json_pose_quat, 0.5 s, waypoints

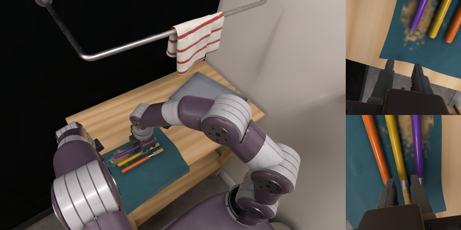R 436 -27 49, 7 0 -100, 100 -3 7, 24. L 474 139 59, 6 -13 -99, -99 -10 -5, 30. Base. Camera 92 150 785, 45 -40 -80, -58 -81 8
{"right": {"position": [0.436, -0.027, 0.049], "rotation": [0.022, 0.718, 0.696, 0.024], "gripper": 0.024}, "left": {"position": [0.474, 0.139, 0.059], "rotation": [0.028, 0.740, -0.668, 0.066], "gripper": 0.030}, "base": [0.000, 0.000, 0.000]}

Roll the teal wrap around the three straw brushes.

{"right": {"position": [0.496, -0.122, 0.038], "rotation": [0.044, 0.718, 0.693, 0.042], "gripper": 0.028}, "left": {"position": [0.504, 0.104, 0.043], "rotation": [-0.042, 0.693, -0.718, 0.050]}}
